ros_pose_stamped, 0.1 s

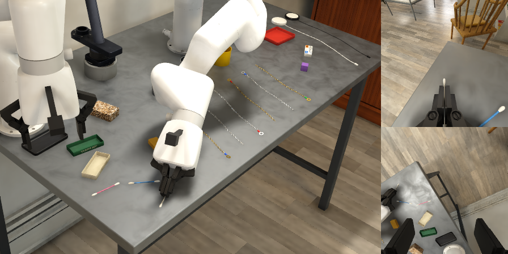R 422 -477 231, 7 2 -100, -48 -88 -5, 89. L 518 -254 26, 34 -76 -56, -91 -41 0, 1. Camera 1119 -951 855, -50 64 -58, 75 66 7
right_pose: {position: {x: 0.4219, y: -0.4768, z: 0.2309}, orientation: {x: -0.968, y: 0.249, z: -0.030, w: 0.017}}
right_gripper: {position: 0.0890}
left_pose: {position: {x: 0.5183, y: -0.2542, z: 0.0262}, orientation: {x: 0.741, y: -0.481, z: 0.394, w: 0.254}}
left_gripper: {position: 0.0013}

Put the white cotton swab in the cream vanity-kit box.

left_pose: {position: {x: 0.5193, y: -0.2540, z: 0.0353}, orientation: {x: 0.741, y: -0.481, z: 0.393, w: 0.254}}
left_gripper: {position: 0.0000}
